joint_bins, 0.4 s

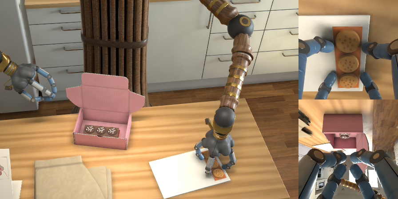R joints 80 63 -102 113 104 -62 -108, 557 -201 1057, 3 76 -64, -69 49 54, 18, tips 0 -19 178, 18 0 179, 0 19 179, -19 0 179. L joints 59 71 -104 70 76 -70 -7, 713 513 876, 0 0 -100, -92 39 0, 80, tips 0 49 179, 52 0 179, 0 -51 179, -49 1 179. Torso joints 488. Base. Camera 1837 226 2365, -70 0 -71, -5 100 5

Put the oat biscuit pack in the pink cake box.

129 128 128 128 128 128 128 24 128 128 128 128 128 128 128 128 128 128 128 128 130 130 129 133 128 125 130 78 128 122 126 121 130 125 127 135 126 136 128 125 128 128 128 128
